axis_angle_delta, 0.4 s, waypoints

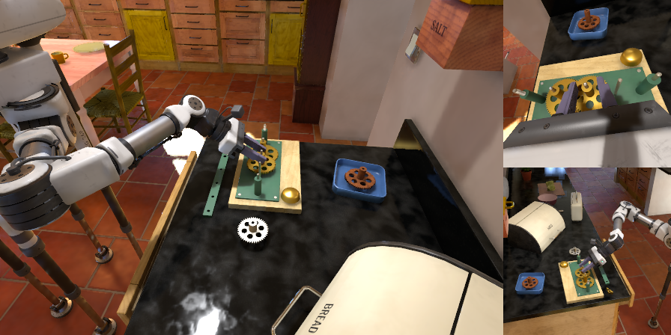R 781 164 78, 77 24 -59, 29 -96 -1, 36. Base. Camera 943 -419 546, -23 72 -65, 95 31 0

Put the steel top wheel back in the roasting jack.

position: -0.5 -4.1 4.6; rotation: -0.11 0.06 -0.99 3.5
base: 0.0 0.0 0.0
